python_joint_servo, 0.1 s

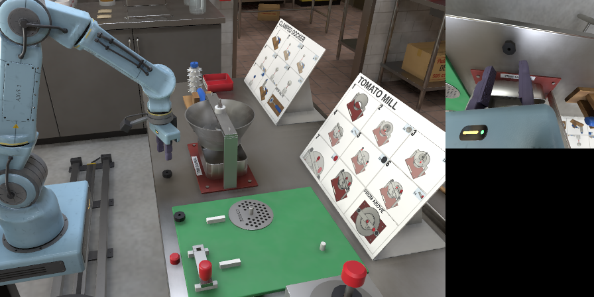R joints 5 10 15 122 -19 59 -25, 421 54 85, -4 0 -100, -35 93 1, 39. Torso joints 443. Base. Camera 381 -883 660, 19 83 -53, 98 -22 0
arm.servo_j([0.079, 0.180, 0.253, 2.137, -0.327, 1.022, -0.429])
arm.gripper.move(0.039)
torso.move(0.443)
base.move(0.000, 0.000, 0.000)

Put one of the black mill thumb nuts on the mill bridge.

arm.servo_j([0.087, 0.206, 0.267, 2.205, -0.303, 0.866, -0.491])
